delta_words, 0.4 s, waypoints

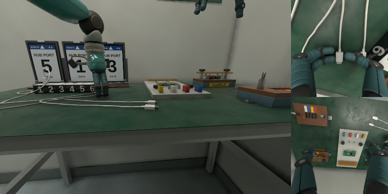R 231 -171 391, 0 100 0, -97 0 -24, 126, tips 0 -75 146, 12 74 147, -12 74 147. L -166 102 393, 1 100 1, -49 0 87, 21, tips 0 20 130, 12 -19 131, -12 -17 131. Base. Camera 102, 0 26 97, 100 0 0

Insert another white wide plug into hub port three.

R away 1 tipaway 0 L left 2 down 6 tipaway 0 close 11t500495500i500508500m500504500
